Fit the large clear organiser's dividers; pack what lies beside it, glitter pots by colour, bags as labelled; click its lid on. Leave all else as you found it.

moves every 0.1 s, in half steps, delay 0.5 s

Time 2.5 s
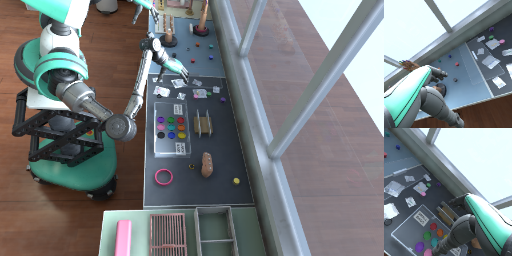C552 R506709474499600499596501527096t515488623i521606624m504606625r487607622l472604602e464706398 L467700568500600501404500473096t515512623i521394624m504394625r487393622l472396602e395697616

B518491475
B524487465
B529484459
B533483454
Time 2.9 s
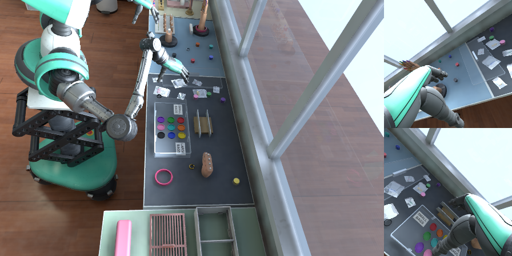C552 R506708474499600499596501527096t515488623i521606624m504606625r487607622l472604602e464706398 L467700568500600501404501473096t515512623i521394624m504394625r487393622l472396602e395697616

B533482453
B531483454
B528485459
B524488466
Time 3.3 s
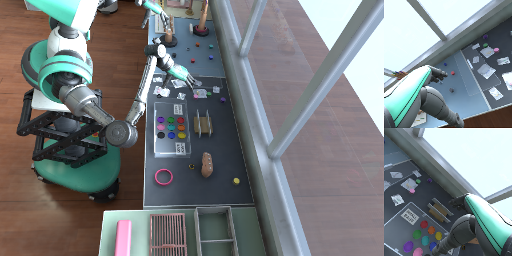C552 R515709458499600499598501518096t515488623i521606624m504606625r487607622l472604602e466706387 L486700556500600501402501483096t515512623i521394624m504394625r487393622l472396602e419697610

B517491476
B509495488
hold
hold
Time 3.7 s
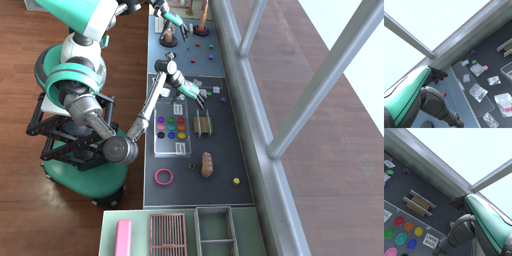C552 R526709435499600500600501504096t515488623i521606624m504606625r487607622l472604602e466706371 L509700536500600501400500496096t515512623i521394624m504394625r487393622l472396602e450697599

hold
hold
hold
hold
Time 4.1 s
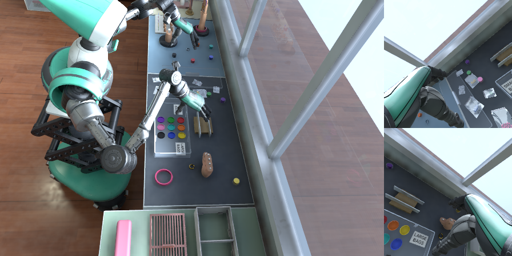C552 R529709426499600500600501500096t515488623i521606624m504606625r487607622l472604602e466706366 L517700528500600501400500500096t515512623i521394624m504394625r487393622l472396602e460697593

hold
hold
hold
Ri501500500r500489501l500498501
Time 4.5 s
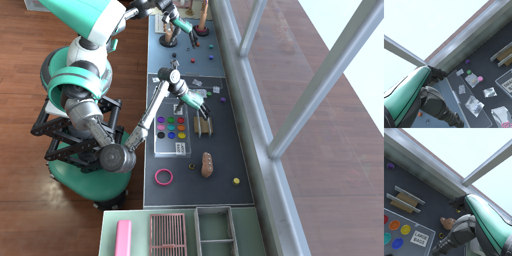C552 R528709427499600499600501500096t515488623i521606624m504606625r487607622l472604602e466706366 L516700529501600501400501500096t515512623i521394624m504394625r487393622l472396602e460697594

R500500500i502500500m501500500r500458494l502476507 L500500500
Rm502500500r502436467l506446496
Ri502500500m502500500r503447447l507438468
Rr502475452l504460454
Rl502486464
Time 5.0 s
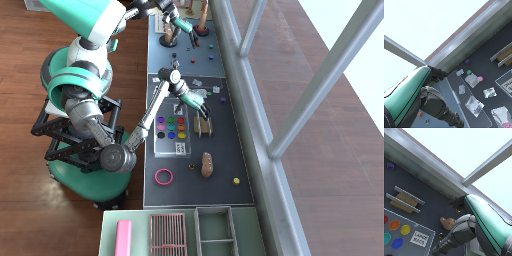C552 R528709427499600499600501500096t515488623i521606624m504606625r487607622l472604602e466706366 L516700529501600501400501500096t515512623i521394624m504394625r487393622l472396602e460697594

Rr500500493
Ri500498501r500500497l501501493
R503510508t500506501i500491501m500494500 L505506508500502500500
R510526519t500511501i500486501m500488500 L516516521500504500500
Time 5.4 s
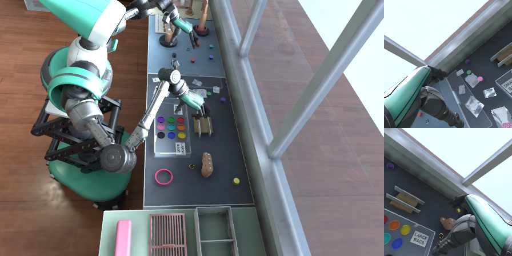C552 R528709427499600499600501500096t515488623i523605624m506606625r489544593l477552599e466706366 L516700529501600501400501500096t515512623i521394624m504394625r487393622l472396602e460697594

R520546536500498500500t500511501i500488500m500488500 L530530539500508500500
R527564552500496500500t500512500i500490499m500488500 L543544554500512500500
R530576561t500513500i500489500m500488500 L552552563500514500500
R532580563500496498500t500513500i500488500m500488500 L555554567500514500500
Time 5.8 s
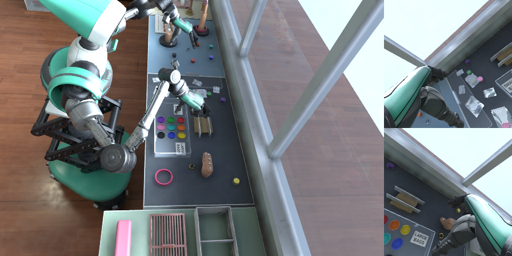C552 R528709427499600499600501500096t515488623i524605625m506606625r490540567l479539561e466706366 L516700529501600501400501501096t515512623i521394624m504394625r487393622l472396602e459697594

R534580563t500513500i500487500m500488500 L555554569500514500500
R534580563502496498500t500512500i500488500m500488500 L555554567500514498500
R532582561t500510500i500489500m500488500 L555554567500512498500
R530582559500498500500t500509500i500495500m500489500e516528539 L552554565500512500500
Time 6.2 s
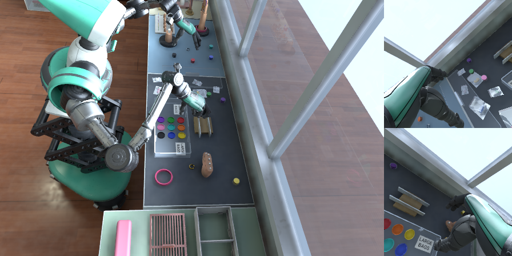C552 R532718434499600499600501501077t515500624i524590625m506593625r490540566l479539559e469710369 L522706536500600501400500506096t515512623i521394624m504394625r487393622l472396602e453699597

R522572546500498500500t500507500i500496500m500495500 L543546554500512500500
R513556527502498498500t500503500m500496500 L532532539502508498500
R505534510502498498500i500499500m500499500 L518518522502504498500
R502512502t500504499i500497499m500496499
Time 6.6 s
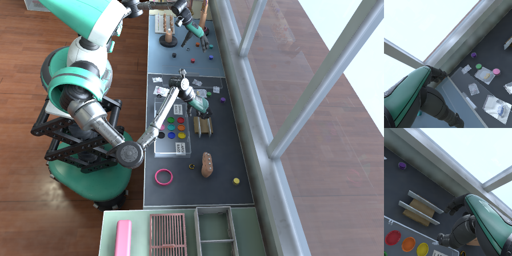C552 R539735447499600499600501504046t515516624i524575625m506578625r490540566l479539559e474718378 L534718550500600501401499517096t515512623i521394624m504394625r487393622l472396602e446701600

Rt500502500i500499500m500499500
Rt500504499i500498499m500498499
Rt501507499i499497500m500497499r500501498l500500498
Rt500499500i500501500m500501500r500500501l500499500
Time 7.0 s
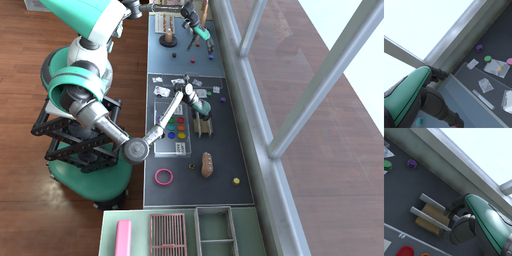C552 R545752457499600500600501505029t515525624i524568625m506568625r490540566l479539559e476724385 L544728563499600501403499525096t515512623i521394624m504394625r487393622l472396602e447704600

Ri500502501r500500501
Rl500500501
R500498498
hold
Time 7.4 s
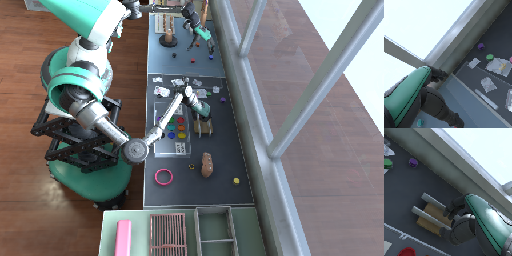C552 R545753458499600500600501506024t515527624i524566625m506566625r490540566l479539559e476724385 L544728563500600501403500526096t515512623i521394624m504394625r487393622l472396602e446704600

hold
R498502502i500499500
R501514506t500504501i500495500m500496501
R503530508500498502500
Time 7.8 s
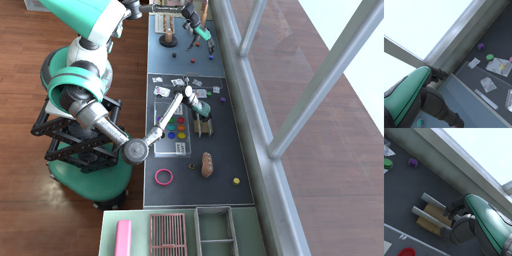C552 R545753457500600500600500506025t515527624i524567625m506567625r490540566l478539559e476724385 L544728563500600502403500525096t515512623i521394624m504394625r487393622l472396602e446704600

R503536508t500504500m500496500
R500532504t500504499i500497499m500497499
R500520502t500502500i500499500m500499500
hold
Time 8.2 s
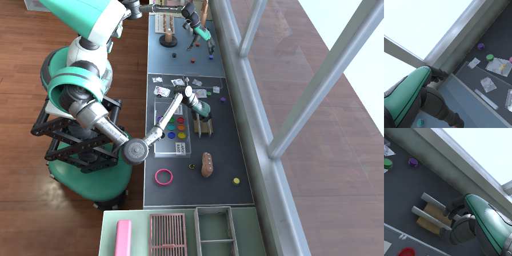C552 R545754458500600500600500506025t515527624i524566626m506567625r490540566l478539559e476724385 L544728563500600502403500525096t515512623i521394624m504394625r487393622l472396602e446704600

hold
hold
R498500498t500504500i500497500m500496500
Rt500506500i500494500m500494500
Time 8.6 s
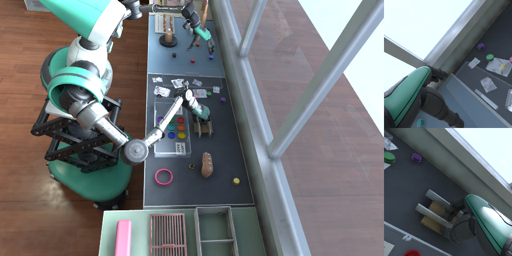C552 R545760459498600500600502506016t515531624i524562625m506562625r490540566l478539559e476727386 L544728563500600501403500525096t515512623i521394624m504394625r487393622l472396602e446704600

R500500500t500506500
Rt500506500i500494500m500494500
Rt500506500i500494500m500494500
Rt500506499i500494499m500494499
Rt500505498i499497499m500497498r500500499
Rt501510496i499497498m500497497r500500497l501500498
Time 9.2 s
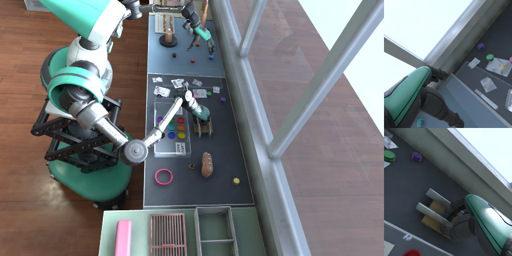C552 R545761459499600500600501506010t515534625i524560626m506559626r490540566l478539559e475727386 L544728563500600501403500525096t515512623i521394624m504394625r487393622l472396602e446704600

Rt501514495i498495498m500495497
Rt501513495r500500497l501501497
Rt501512496i498493498r500500497
R500488500m499494497l501500498
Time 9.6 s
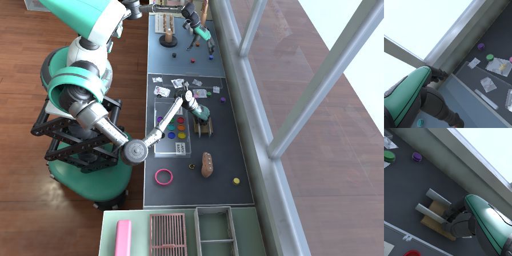C552 R545761459499600500600501506000t515539625i524553626m506554626r490540566l478539559e475727386 L544728563500600501403500525096t515512623i521394624m504394625r487393622l472396602e446704600

R500476500i499493497r500500497l500500498
R498470500500492498500
R496472500500482498500r500501497l500500498
R494472501500472498500
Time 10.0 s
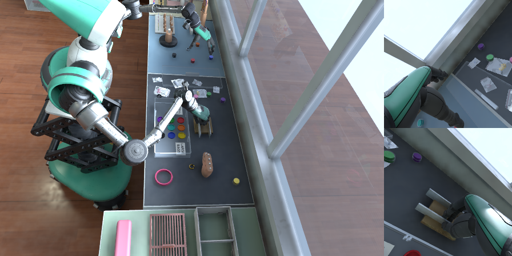C552 R545761459499600500600501506000t515541624i524554626m507554626r490540563l479539557e475727386 L544728563500600501403500525096t515512623i521394624m504394625r487393622l472396602e446704600

R488468503500464498500i498494498r500501497l500501498
R482468506498462498500e496480476
R477470508498462500500
R473476509500462500500r500501499l500501498
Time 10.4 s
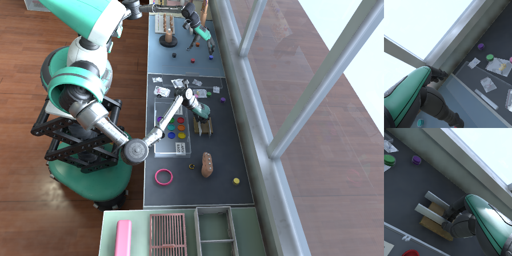C552 R545756459499600500599501510000t515540624i524553625m506554625r490540560l479540555e476725385 L544728563500600501403500525096t515512623i521394624m504394625r487393622l472396602e446704600

R471480509500460498500
R469484509500460498500
R467488509500462500500r499501499
R465492511500462500500 L500498500
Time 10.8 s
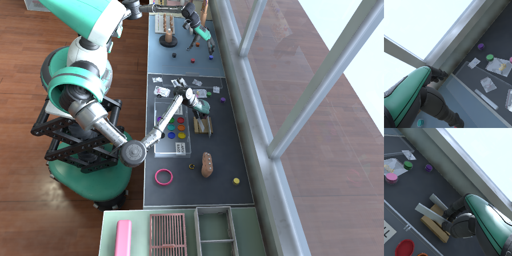C552 R543750460501600499595499532000t515540624i524554626m506554625r490541557l478541553e475723382 L544728563500600501403500525096t515512623i521394624m504394625r487393622l472396602e447704600

R465492511500462500500
R465494509500462498500
R465496509500462498500
R465498511500462500500
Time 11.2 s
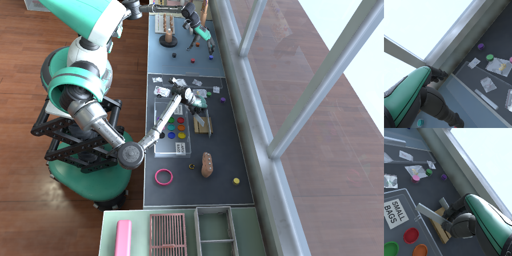C552 R536746462502600499579499561000t515540624i523554626m506554625r490542556l478542551e473720377 L544728563500600501403500525096t515512623i521394624m504394625r487393622l472396602e447704600

R465500511498462500500
R465502511498462498500
R465504511500462498500
R465506511500462500500
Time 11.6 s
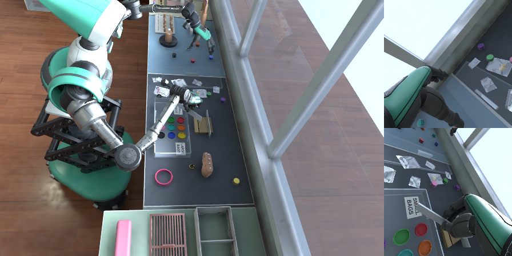C552 R530744464504600500561498579000t515540624i523554626m506554625r489543556l478542551e471720376 L544728563500600501403500525096t515512623i521394624m504394625r487393622l472396602e447704600

R465506511500462500500
R469510509500462498500
R471512509500464498500
R478516506498472500500
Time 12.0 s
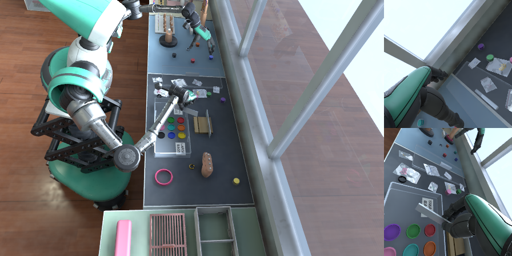C552 R522744467505600500537498593000t515540624i523554626m506554625r489543556l478542551e471720375 L544728563500600501403500525096t515512623i521394624m504394625r487393622l472396602e447704600

R488516503498482500500
R496510500500490500500
R498502500
hold
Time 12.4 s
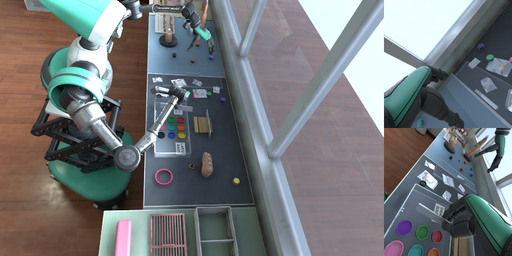C552 R514746469506600502505498600000t515540624i523554626m506554625r489543556l478542551e471722376 L544728563500600501403500525096t515512623i521394624m504394625r487393622l472396602e447704600

hold
R496502502500504500500
R492506503
R492508503
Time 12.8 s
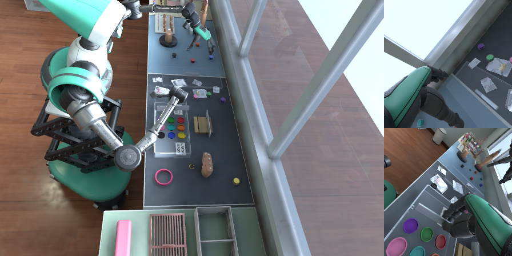C552 R512749470506600502493499600000t515540624i523554626m506554625r489543556l478542551e471723377 L544728563500600501403500525096t515512623i521394624m504394625r487393622l472396602e447704600

R494506503500502500500
R496508502
R496508502
R496508502
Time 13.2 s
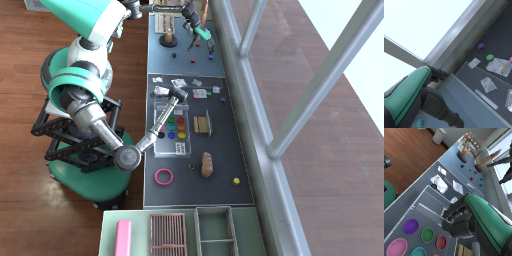C552 R511749470506600502494498600000t515540624i523554626m506554625r489543556l478542551e471723377 L544728563500600501403500525096t515512623i521394624m504394625r487393622l472396602e447704600

R498506504
R498504502
hold
hold
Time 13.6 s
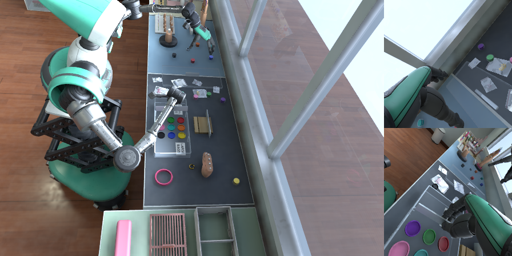C552 R510751471506600502495498600000t515540624i523554626m506554625r489543556l478542551e470724377 L544728563500600501403500525096t515512623i521394624m504394625r487393622l472396602e447704600

hold
R500500500502500502500
R500502498502502504500
R500502498503500506500e500496498
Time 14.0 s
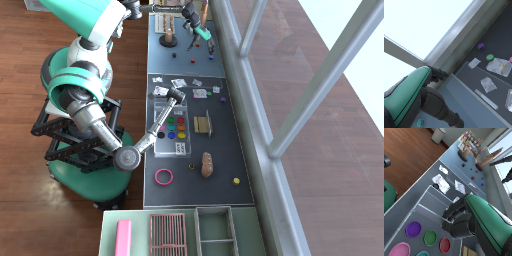C552 R510753471506600502495499600000t515540624i523553626m506554625r489543556l478542551e470725377 L544728563500600501403500525096t515512623i521394624m504394625r487393622l472396602e447704600

R500502502501498506500
R502504504499498508500
R502506502499498508500
R502510500501498506500
R502516500500500504500
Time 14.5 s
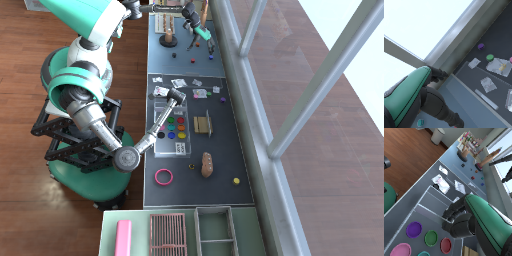C552 R510753471504600503496497600000t515540624i523553626m506554625r489543556l478542551e470725377 L544728563500600501403500525096t515512623i521394624m504394625r487393622l472396602e447704600

R500522500
R500526500
R500526500
R500522500
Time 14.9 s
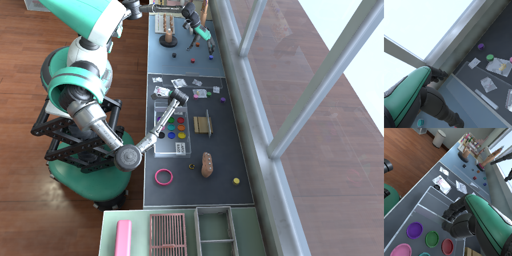C552 R510754472499600503494497600000t515540624i523553626m506554625r489543556l478542551e471725378 L544728563500600501403500525096t515512623i521394624m504394625r487393622l472396602e447704600

hold
hold
hold
Rt502509497i499495498m500496498
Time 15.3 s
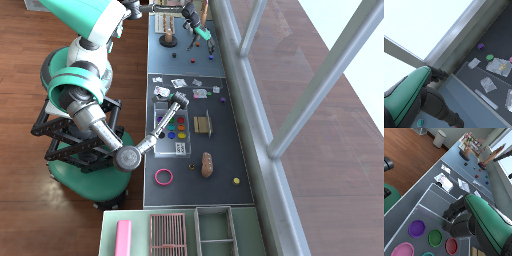C552 R510759471497600503495497600000t515540624i523553626m506554625r489543556l478542551e470727378 L544728563500600502403500525096t515512623i521394624m504394625r487393622l472396602e447704600

Rt500503499i500498499m500499499
Rt500499500i500501500m500501500
Rt500499500i500502500m500501500
Rt500498500i500502500m500502500
R500498500t500498500i500503500m500503500
Rt500495500i500506500m500506500r500499501l500499501
Rt500493500i500508500m500507500r501497503
Rr500498506l500499504
Rl501497505
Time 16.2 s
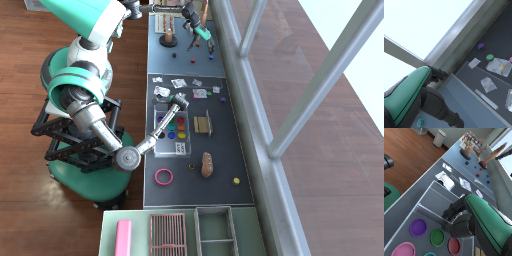C552 R510761471498600503495497600002t515538625i524554626m506555625r489543556l478542551e469728378 L544728563500600501403500525096t515512623i521394624m504394625r487393622l472396602e447704600

Ri500501500r500500503l501499506
R500494500t500497500i500502500m500503500r500500502l501500503
R500480500500502500500t500496500i500504500m500504500r500500502l501501503
R504468498500508500500r500500502
